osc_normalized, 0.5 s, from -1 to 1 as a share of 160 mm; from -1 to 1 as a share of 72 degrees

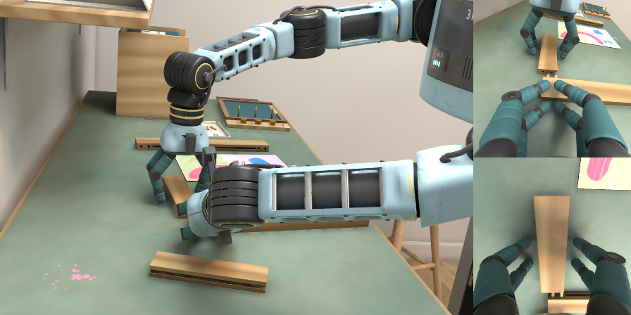R 579 -35 17, 0 0 -100, -99 -17 0, 61, tips 19 -39 131, 19 39 131, -19 39 131, -19 -39 131. L 548 108 28, 7 -84 -54, -98 -16 14, 4, tips 19 10 131, 19 -10 131, -19 -9 131, -19 10 132. Base. Camera 645 892 396, -16 -94 -31, -99 14 10

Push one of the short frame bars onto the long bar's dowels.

[0.000, 0.000, 0.000, 0.000, 0.000, 0.000, 0.39, 0.000, 0.092, 0.001, 0.000, -0.092, 0.001, 0.000, -0.089, 0.001, 0.000, 0.087, 0.001, 0.000, 0.000, 0.000, 0.000, 0.000, 0.000, 0.92, 0.000, 0.000, 0.000, 0.000, 0.000, 0.000, 0.000, 0.000, 0.000, 0.000, 0.000, 0.000, 0.000, 0.000, 0.000]
